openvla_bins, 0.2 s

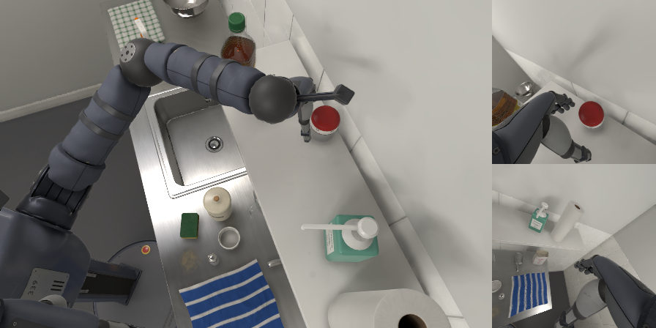R -179 200 398, 1 39 92, 95 29 -14, 96, tips 15 -12 123, 21 106 124, 4 106 125, -13 107 122, -28 104 102. L 135 -103 686, 33 46 83, -16 89 -43, 87, tips 15 4 124, 21 -98 125, 4 -98 125, -12 -98 122, -28 -99 105. Camera 1176, -1 -39 -92

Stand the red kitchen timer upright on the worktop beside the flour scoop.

128 128 128 128 128 128 255 128 128 128 128 128 128 128 128 128 128 128 128 128 128 128 138 121 132 128 116 114 231 128 128 128 128 128 128 128 128 128 128 128 128 128 128 128
